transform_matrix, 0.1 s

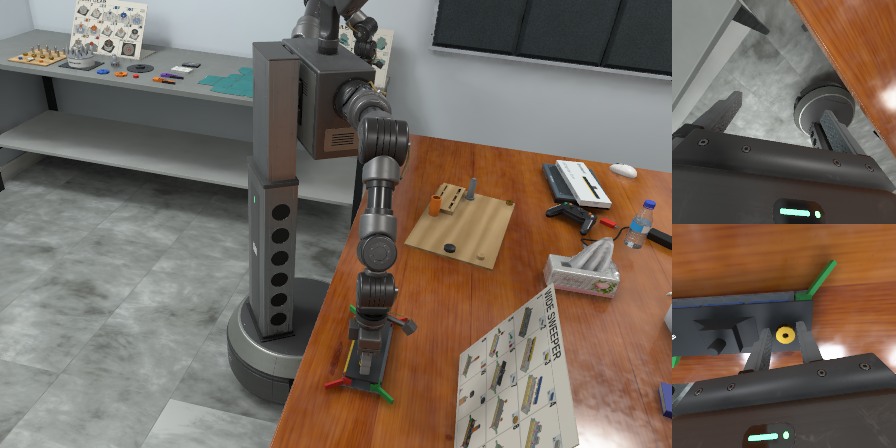R -124 -787 49, 0 0 -100, -42 -91 0, 34. L 401 477 191, 0 0 -100, 0 -100 0, 110. Base. Camera -580 -1585 975, 35 78 -53, 93 -36 7
right matrix: 0.909 -0.417 0.000 -0.124 -0.417 -0.909 0.001 -0.787 -0.001 -0.001 -1.000 0.049; gripper: 0.034
left matrix: 1.000 0.000 0.000 0.401 0.000 -1.000 0.000 0.477 0.000 0.000 -1.000 0.191; gripper: 0.110
base: 0.000 0.000 0.000

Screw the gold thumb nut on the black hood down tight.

right matrix: 0.910 -0.415 -0.001 -0.124 -0.415 -0.910 0.001 -0.787 -0.001 -0.001 -1.000 0.049; gripper: 0.000
left matrix: 1.000 0.000 0.000 0.401 0.000 -1.000 0.000 0.477 0.000 0.000 -1.000 0.192
